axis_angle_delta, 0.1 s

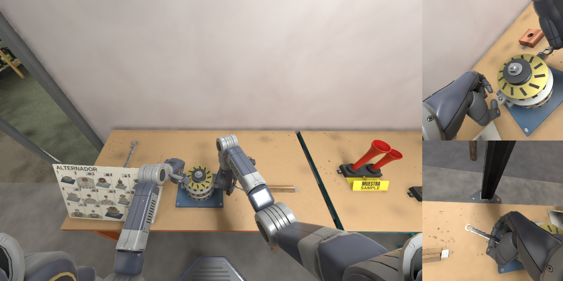R 442 -101 119, 18 -39 -91, -83 44 -35, 1, tips 17 35 107, 19 56 108, 6 45 62, -10 43 56, -22 42 50. L 476 143 149, 0 0 -100, -96 27 0, 8, tips 18 -31 106, 18 -64 108, 6 -44 74, -10 -41 66, -22 -39 60. Base. Head 0 50. Camera 111 1 838, 64 0 -77, 0 -100 0

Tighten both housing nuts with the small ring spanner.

right position: 0.1 0.0 0.0; rotation: -0.19 -0.06 0.98 0.8; gripper: 0.0; thumb: 0.1 0.8 -0.4; index: 0.0 -0.4 -0.2; middle: 0.0 0.0 0.0; ring: 0.0 0.0 0.0; little: 0.0 0.0 0.0
left position: 0.0 0.0 0.0; thumb: 0.0 0.0 0.0; index: 0.0 0.0 0.0; middle: 0.0 0.0 0.0; ring: 0.0 0.0 0.0; little: 0.0 0.0 0.0
base: 0.0 0.0 0.0
